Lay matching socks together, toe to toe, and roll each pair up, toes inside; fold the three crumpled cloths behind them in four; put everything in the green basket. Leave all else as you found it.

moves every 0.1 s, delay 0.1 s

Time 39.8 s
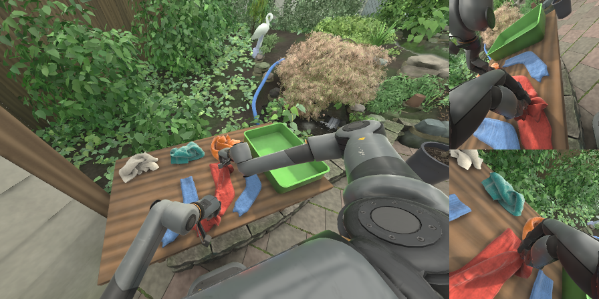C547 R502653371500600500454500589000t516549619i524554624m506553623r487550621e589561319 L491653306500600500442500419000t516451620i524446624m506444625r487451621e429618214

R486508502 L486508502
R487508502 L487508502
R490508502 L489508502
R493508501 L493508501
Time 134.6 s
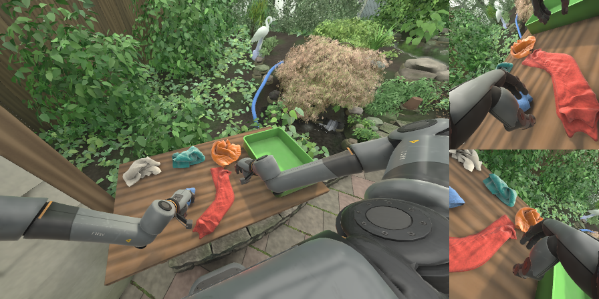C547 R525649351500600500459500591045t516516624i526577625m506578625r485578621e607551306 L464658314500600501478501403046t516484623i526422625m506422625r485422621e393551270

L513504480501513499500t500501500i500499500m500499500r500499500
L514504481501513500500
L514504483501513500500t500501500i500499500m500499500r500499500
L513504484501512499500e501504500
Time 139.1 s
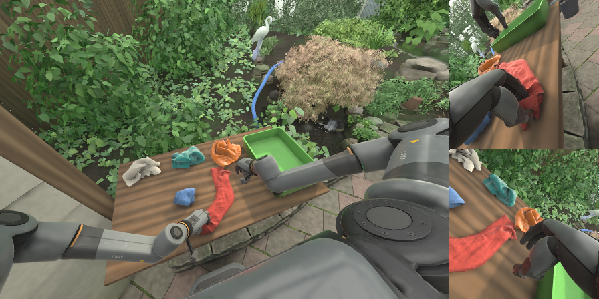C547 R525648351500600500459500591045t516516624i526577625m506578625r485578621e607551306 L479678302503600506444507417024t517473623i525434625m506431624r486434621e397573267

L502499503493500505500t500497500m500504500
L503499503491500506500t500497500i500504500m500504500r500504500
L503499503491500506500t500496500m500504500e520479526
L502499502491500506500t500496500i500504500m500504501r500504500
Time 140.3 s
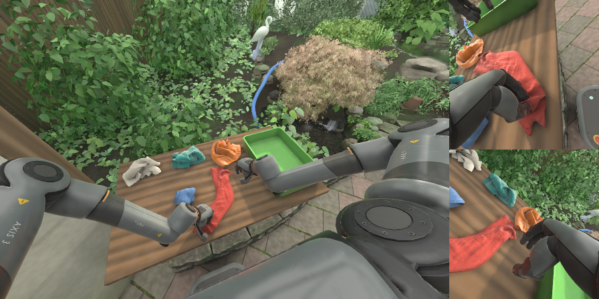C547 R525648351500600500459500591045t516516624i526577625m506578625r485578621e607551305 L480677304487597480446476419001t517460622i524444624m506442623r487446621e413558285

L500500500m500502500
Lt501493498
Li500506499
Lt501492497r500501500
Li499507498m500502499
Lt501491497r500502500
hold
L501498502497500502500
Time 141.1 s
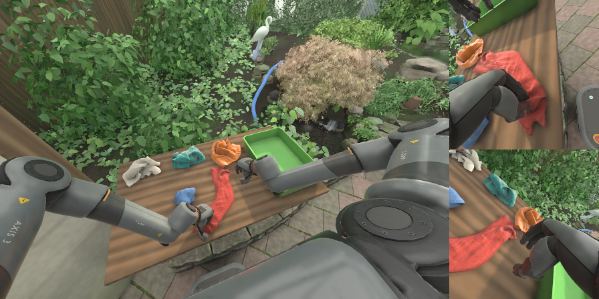C547 R525648351500600500459500591045t516516624i526577625m506578625r485578621e607551305 L480676304486597480446476419000t517460622i524444624m506443623r487447621e413557285

L503496504494500504500e516485511
L505493506492500506500e524482514
L506491507490500507500i499507498e532477516
L506490509488500508500e539474516
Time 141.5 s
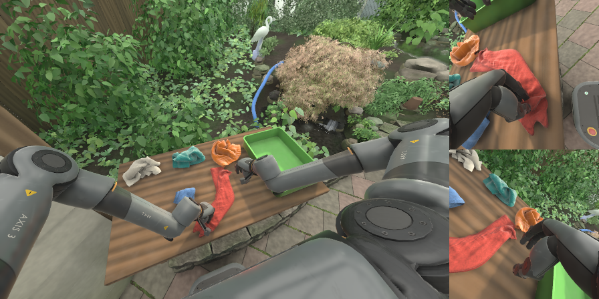C547 R525648351500600500459500591045t516516624i526577625m506578625r485578621e607551306 L481675305481594473448467421000t517460622i524444624m506443623r487448621e419552289

L506491509487500508500m500502500e543475514
L507493509488500508500e542482509
L507496509489499508500e531495505
L507498509489499507500t501490497i499507497m500503499e517508502
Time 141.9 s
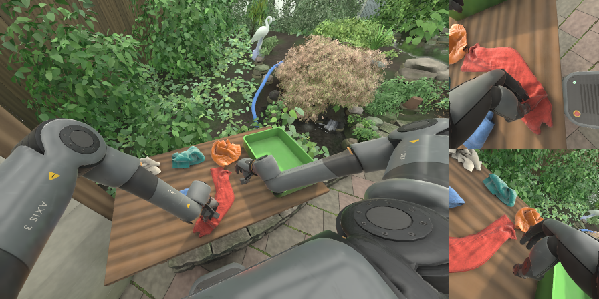C547 R525648351500600500459500591045t516516624i526577625m506578625r485578621e607551305 L483671309471585457452448429000t517461622i524445625m506443624r487448621e436542295

L507501508489500507500e508520500
L506503509490500507500r500501500e505529499
L507505510490500507500e507533497
L507505511491500506500e510534496
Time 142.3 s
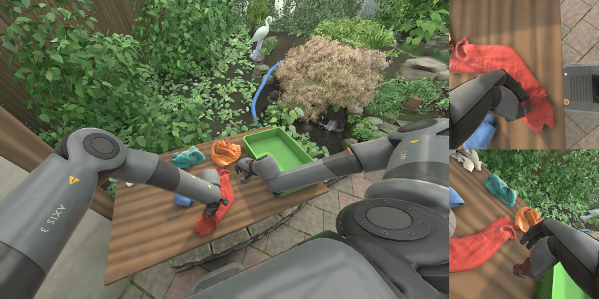C547 R525648351500600500459500591045t516516624i526577625m506578625r485578621e607551306 L486671313463574444459433438000t517461623i524445624m506444624r487449621e442550295

L507505511492500505500e514530495
L506505510494500504500e516524495
L505504507496501503500e514519495
L504503506500501501500t501492497i500506498m500502499r500499500
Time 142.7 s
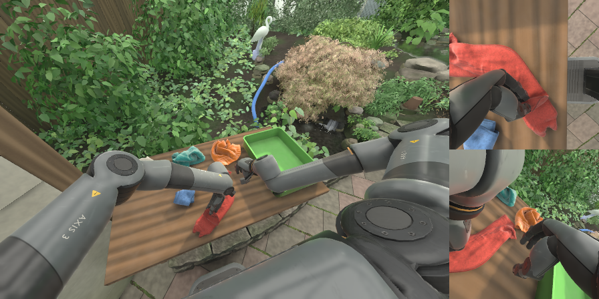C547 R525648351500600500459500591045t516516624i526577625m506578625r485578621e607551305 L489673317457563435465423447000t517461623i524445624m506444624r487449621e447563293

L503502505504500498500t501498499i500501499m500499500r500495500
L502501504508500495500t500505501i500496500m500497501r499492500
L501501503511500493500i500497500
L500501502513500492500t500509501i501493501m500494501r499492500e476488502
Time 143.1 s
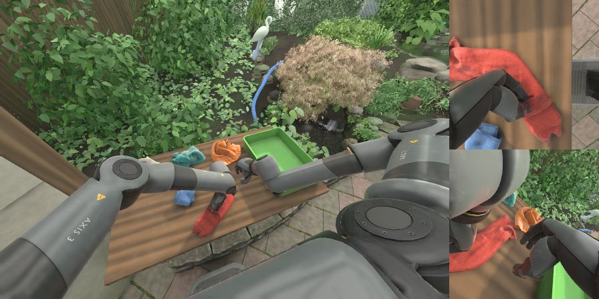C547 R525649351500600500459500591045t516516624i526577625m506578625r485578621e607551305 L491674319458567439463426444002t517461623i524444624m506443624r487445621e447564293

L500500502514500491500t500504500i500497500m500498500r500497500e470492499
L501500501514500490500t500506500i501494500m500494500r499494500e468498496
L500500500514500490500t500501500i500499500m500499500r500499500e466504492
L500500500514500490500t500504500i500496500m500496500r500495500
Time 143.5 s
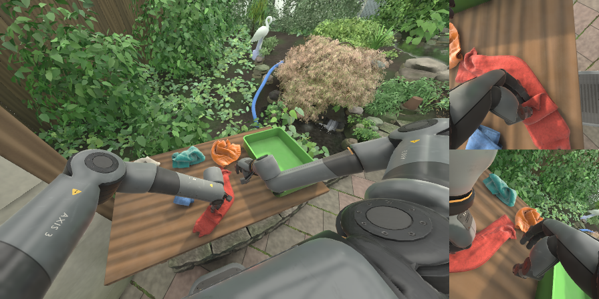C547 R525648351500600500459500591045t516516624i526577625m506578625r485578621e607550305 L491674321468583454454444431014t517468623i525438624m506438625r486439621e435561293

L500501501514500490500t500501500i500499500m500499500r500498500
L500501501515500490500t500504500i500496500m500496500r500496500
L500501500515500490500t500501500i500499500m500499500r500499500
L500501500515500490500t500503500i500497500m500497500r500497500
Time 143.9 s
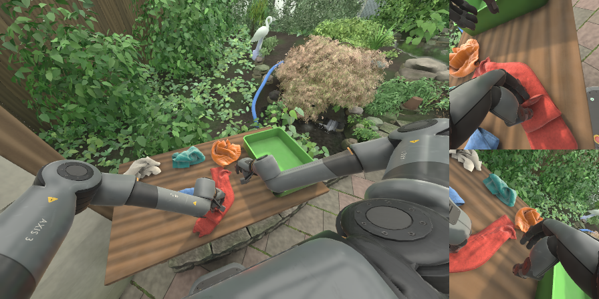C547 R525648351500600500459500591045t516516624i526577625m506578625r485578621e607551305 L492675322482595473448467421020t517471623i525435625m506435625r486435621e422565288

L499501500514500491500i500499500m500499500r500499500
L499501501512500493500t500503500i500497500m500497500r500497500
L500502501509500494500
L500502500506500496500
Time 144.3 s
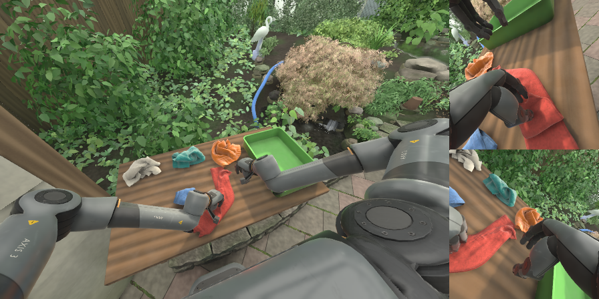C547 R525648351500600500459500591045t516516624i526577625m506578625r485578621e607551306 L493675322495600493445491417025t517474623i525433625m506432625r486432621e411576278

L499502500504500498500
L499502500502500499500
L499502500502500499500
hold
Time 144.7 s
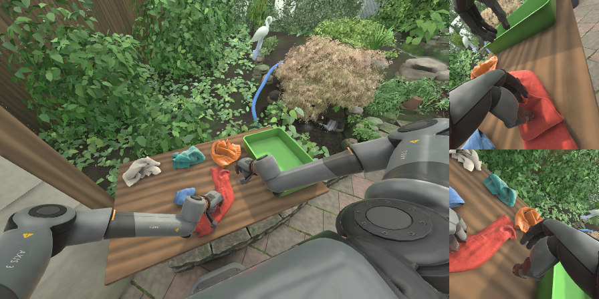C547 R525648351500600500459500591045t516516624i526577625m506578625r485578621e607551306 L493676322499600499445498417028t517475623i526431625m506431625r485431621e409580273

L500500500
hold
hold
L500497500501500499500
L500493500t500501500
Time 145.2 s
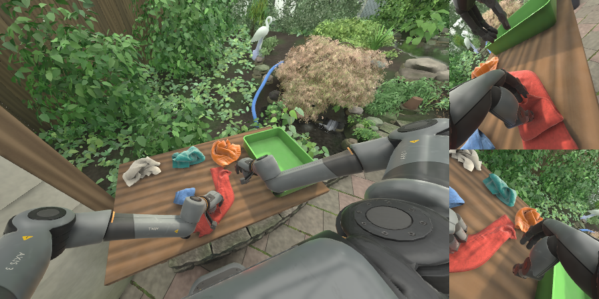C547 R525648351500600500459500591045t516516624i526577625m506578625r485578621e607551305 L493676322500600500445500417028t517475623i526431625m506431625r485431621e408581272

L499490499502500498500
L499489499503500498500i500499500m500499500r500499500
L499490499
L500491499501500499500t500501500i500499500r500499500
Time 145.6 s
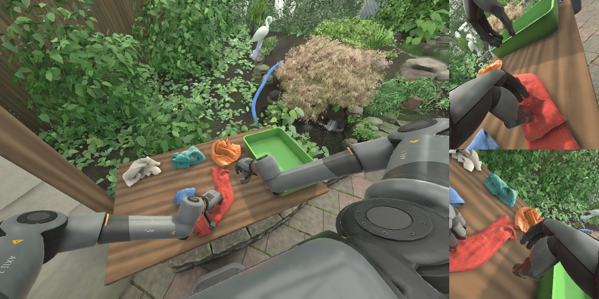C547 R525648351500600500459500591045t516516624i526577625m506578625r485578621e607551306 L493672322502600504445504417029t517476623i526430625m506430625r485430621e406581270

L497493496e494494499
L494495491t500501500i500499500m500499500r500499500
L491496485
L487497480t500501500i500499500m500499500r500499500
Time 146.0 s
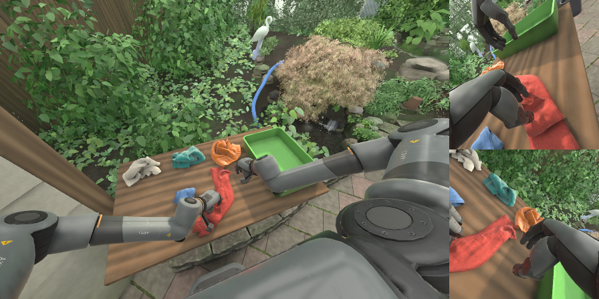C547 R525648351500600500459500591045t516516624i526577625m506578625r485578621e607551305 L491669320503600504445505417031t517477623i526429625m506429625r485429621e403579269

L484497476
L484497476t500502500i500499500m500499500r500499500
L485498478
L487500481e488496486
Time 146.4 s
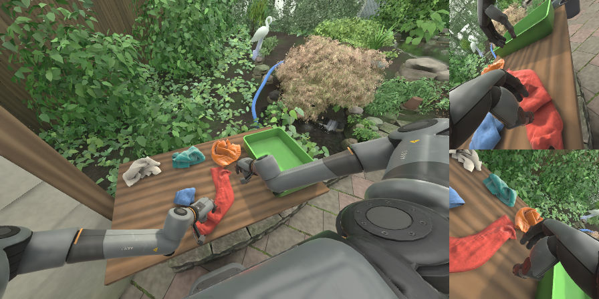C547 R525648351500600500459500591045t516516624i526577625m506578625r485578621e607551306 L484668310503600504445505417033t516478623i526429625m506428625r485428621e396578262

L490502484e491497489
L492504487e494500490
L493506489
L493507490
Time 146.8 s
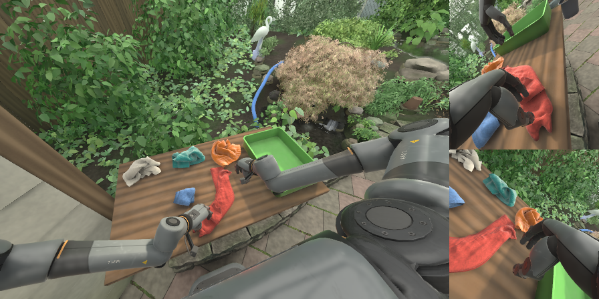C547 R525648351500600500459500591045t516516624i526577625m506578625r485578621e607551305 L480669303503600504445505417034t516479623i526428625m506428625r485428621e391577256

L494506491
L495505493
L497503497
hold
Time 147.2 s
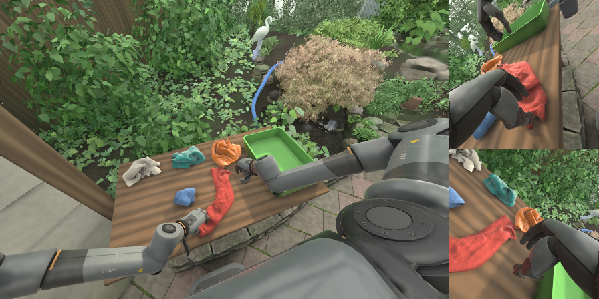C547 R525648351500600500459500591045t516516624i526577625m506578625r485578621e607551306 L478671300503600504445505417034t516479623i526428625m506428625r485428621e390579252

hold
L500503500t500499500
L500505499500500501500m500501500r500501500
L500507499499500501500i500501500
L499509499i500501500
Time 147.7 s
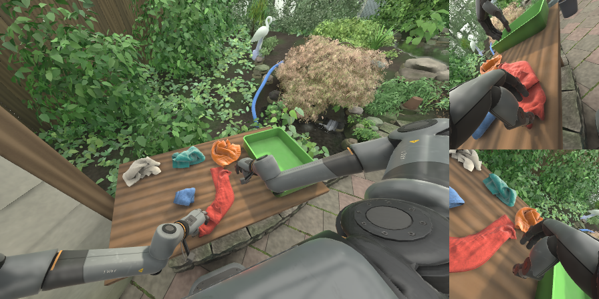C547 R525648351500600500459500591045t516516624i526577625m506578625r485578621e607551305 L478672300502600504445505417034t516478623i526428625m506428625r485428621e390579251

L499509500499500501500t501496500i500502500m500501500
L499508500499500501500t500499500r500501500
L499507500t500496500i500502500m500502500
L500506499499500500500t500501500i500501500m500501500
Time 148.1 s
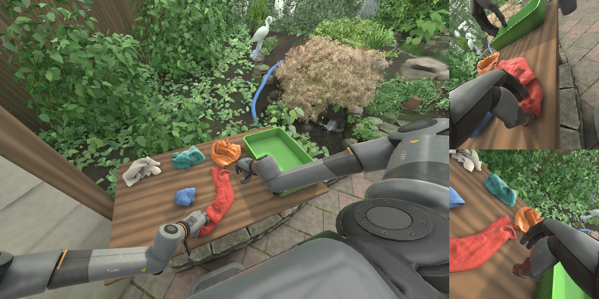C547 R525648351500600500459500591045t516516624i526577625m506578625r485578621e607551306 L477676299501600502445503417030t517476623i526430625m506429625r485429621e391581252

L500504500
Li500499500
Lm500499500
hold
Lt500498500i500501500m500501500r500502500
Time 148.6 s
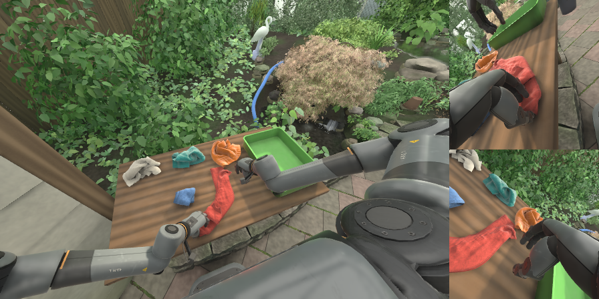C547 R525648351500600500459500591045t516516624i526577625m506578625r485578621e607551306 L477678299501600502445502417030t517477623i526430625m506430625r485430621e392582252

Lt500497500r501506500
Lt500498500m500502500r500502500
L501500501501500500500m500501500r500505500
L501500502t500495499i500503499m500502499
L501500502501500499500t500496500i500504500m500505500
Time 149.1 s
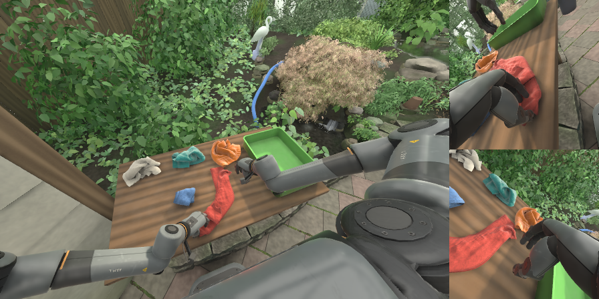C547 R525648351500600500459500591045t516516624i526577625m506578625r485578621e607551306 L477678300501600502445503417026t517474623i525431624m506432624r486433621e392582252

L501500502502500499500r500503500
L501501501502500499500t500498501
L501500502502500499500t500497500i500504500m500505500r500504500
L501501502t500495500i500504500
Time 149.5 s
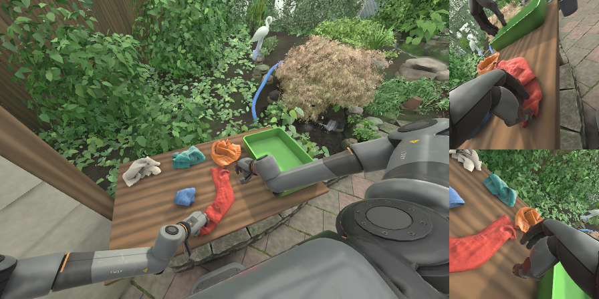C547 R525648351500600500459500591045t516516624i526577625m506578625r485578621e607551306 L478678300503600504444505417019t517471624i525435624m506436625r486438621e392583250

L501501503501500499500t500495500i500504500m500505500r500504500
L501501502501500499500t500495500i500504500m500504500
L501501501502500499500t500495500i500504500m500505500r500505500
L501501501t500494500i500504500m500505500r500505500e501501500
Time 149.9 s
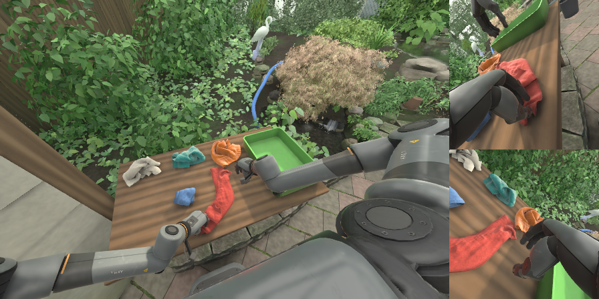C547 R525648351500600500459500591045t516516624i526577625m506578625r485578621e607551306 L478678301504600506445507417010t516467624i525440624m506442625r486442621e392584250

Lt500494500i500505500m500505500r500506500
Lt500494500i500505500m500505500r501506500
Lt501494500i500505500m500505500r501506500
Lt501493500i499506500m500506500
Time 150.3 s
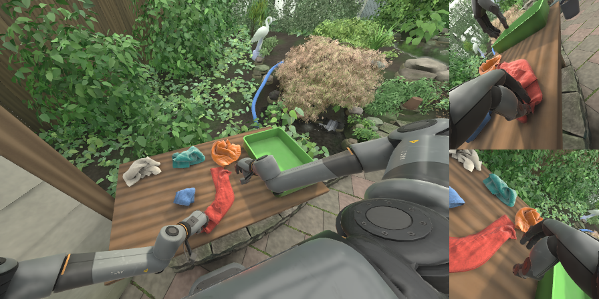C547 R525649351500600500459500591045t516516624i526577625m506578625r485578621e607551306 L479678302504600507445509417000t516462624i524444625m506447625r487448621e392584250

Lt501492499i499506499
Li500505499m500502499
Lt501488497i500506498m500505498
Lt502484495i499506498m500505498
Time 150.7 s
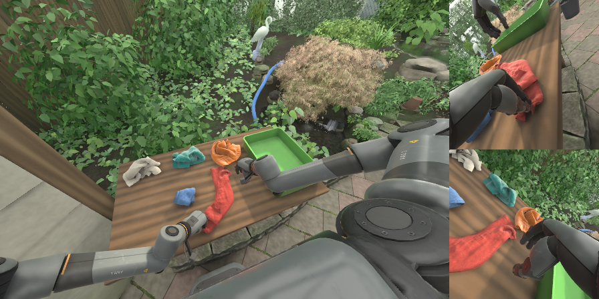C547 R525649351500600500459500591045t516516624i526577625m506578625r485578621e607551306 L479678302504600507445509417000t516459625i524450625m506451626r487452621e392584250

Lt502481494i499508497m500506498
Lt503482494m500505497
hold
L500501500
L501498502497500501500
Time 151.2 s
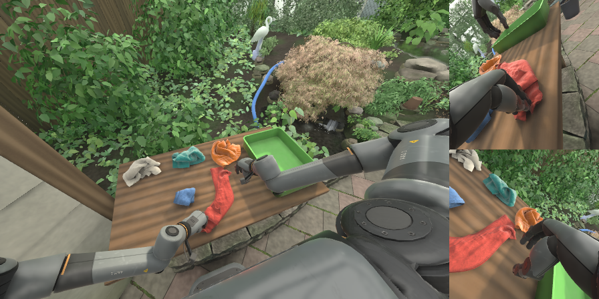C547 R525649351500600500459500591045t516516624i526577625m506578625r485578621e607551306 L479678302504600508445509417000t515457625i524450625m506451625r487452621e392585250

L502496503494500504500
L504493505491500506500
L505490506489500507500
L505489505488500508500
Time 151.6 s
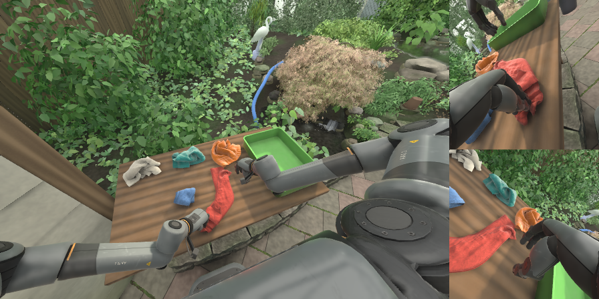C547 R525648351500600500459500591045t516516624i526577625m506578625r485578621e607551306 L479676303500600500445499417000t516457625i524450625m506451625r487452621e394580258

L504490505488500508500
L504491504489500507500
L503492503491500506500
Lt501500499i500499500m500498499r500496500
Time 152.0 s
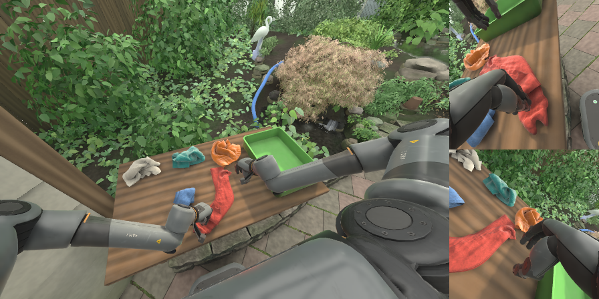C547 R525649351500600500459500591045t516516624i526577625m506578625r485578621e607551306 L481672304489598483446479419000t516457625i524450625m506451625r487452621e400569272

L501498501
Lt501500499
L500499500500500500500t501499499m500499500
L500500500i500498500
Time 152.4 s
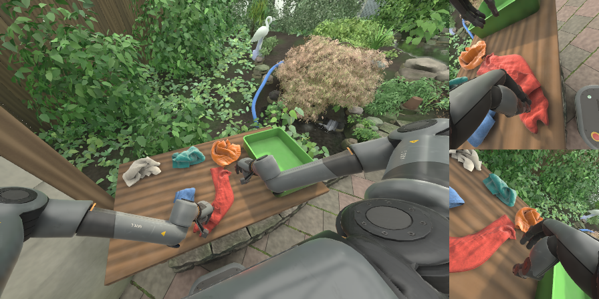C547 R525649351500600500459500591045t516516624i526577625m506578625r485578621e607551306 L481671305486597479446474420000t515460624i524450625m506449624r487449621e402566275

Lt501498499
hold
Lt501497499
Lt501496499
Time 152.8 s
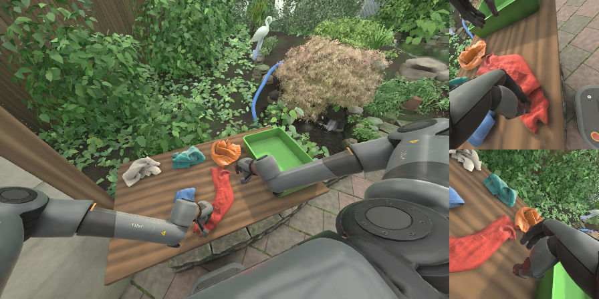C547 R525649351500600500459500591045t516516624i526577625m506578625r485578621e607551306 L481671305486597479446474420000t515461624i524451624m506449624r487448621e403566276

hold
hold
Li500497500
hold
Lt501497499
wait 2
Li500497500m500501500
Li500497500
Li500497500
hold
Li500497500
Li500497500
Li500497500
Li500497500
Li500497500
Li500496500
Lt501497499i501494502
L499500500501500500500t501499499i501494501m500498500r500499500
L499500499502500499500t501500499
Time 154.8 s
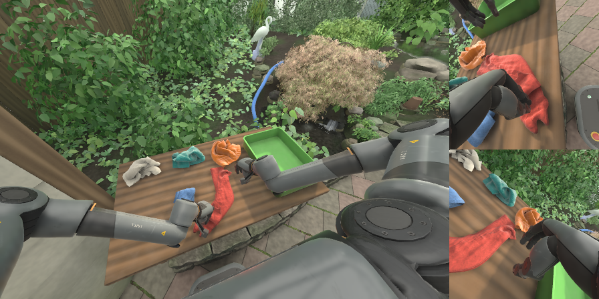C547 R525649351500600500459500591045t516516624i526577625m506578625r485578621e607551306 L481671305486597479446474420000t515460624i524449625m506449625r487448621e403566276

L499500498503500498500t500507499i501492499m500492500r499493500
L498500498504500497500t500503500i500497499m500496500r500496500
L498500498504500497500t500508501i501493500m500492500r499492500e492504491
L498501498504500497500t501504501i500497500m500496500r500496500
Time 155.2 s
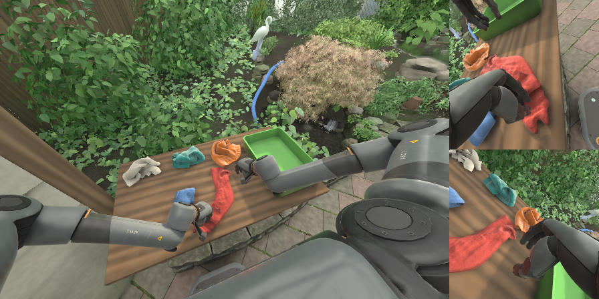C547 R525649351500600500459500591045t516516624i526577625m506578625r485578621e607551306 L481671304489598484446480418005t515464623i524442625m506443625r487443621e400568272

L498501498505500497500t501508500i501492500m500491500r499491500
L498500498505500497500t501502500i500498500m500498500r500497500
L498500498505500497500t501506500i501494500m500494500r499493500
L499501498504500497500t500502500i500498500m500498500r500498500
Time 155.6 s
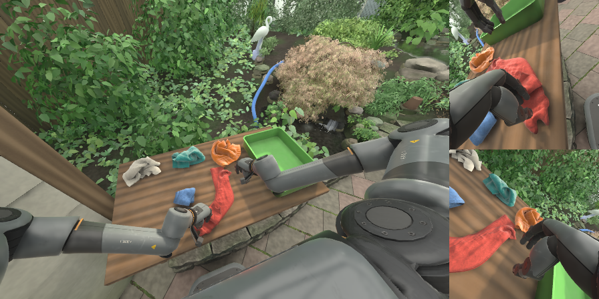C547 R525648351500600500459500591045t516516624i526577625m506578625r485578621e607551305 L480671304493599490445488417017t517470623i525437625m506437625r486436621e397571268

L499501499504500497500t500507500i501493500m500492500r499493500
L499501499503500498500t500506500i501494500m500493500r499494500
L499503499502500498500
L499504499502500498500t500503500i500497500
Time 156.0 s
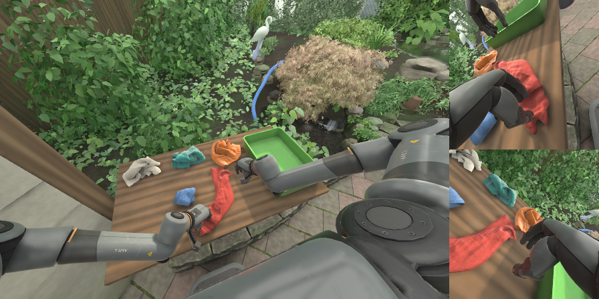C547 R525648351500600500459500591045t516516624i526577625m506578625r485578621e607551306 L480671303497600496445495417031t517477624i526430625m506429625r485429621e394574263

L499507499502500499500
L500508500502500499500
L500510499
L500510500501500499500
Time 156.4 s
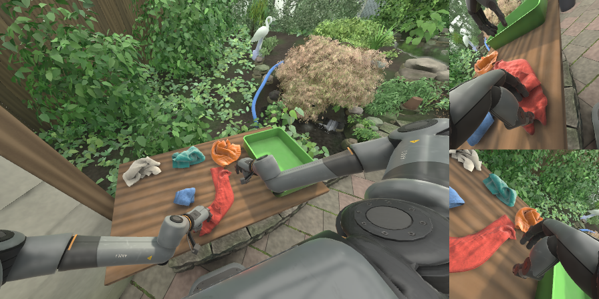C547 R525648351500600500459500591045t516516624i526577625m506578625r485578621e607551306 L480674303499600498444498417034t517478624i526428625m506428625r485428621e394577260

L500508500502500499500
L499506500
hold
L500501500
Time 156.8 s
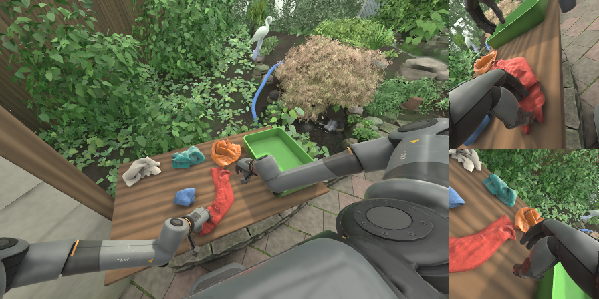C547 R525648351500600500459500591045t516516624i526577625m506578625r485578621e607551306 L479678303500600500444500417034t517478624i526428625m506428625r485428621e394581257

L500501500
hold
Lt500498500i500502500m500503500r500502500
Lt500495500m500501500r501506500
L500500501t501490498i500505499m500502499
L501501501501500499500t501486497i499507498m500503499
L501501501t501488497i499507498m500504499r500503500
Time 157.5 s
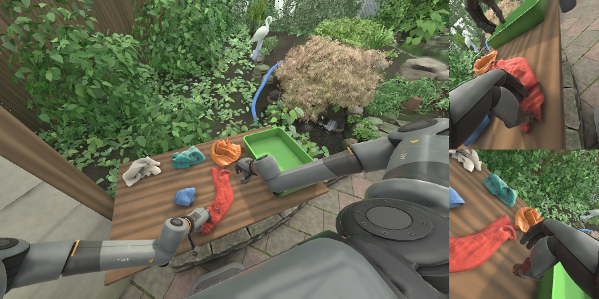C547 R525648351500600500459500591045t516516624i526577625m506578625r485578621e607551306 L480678304500600500445500417028t517474623i526430625m506429624r486432621e395581257

L501500501i500505499
L501499502501500500500m500502500r500502500
L502499503502500499500t500498500i500503500m500502500r500502500
L502500503t500498500m500502500
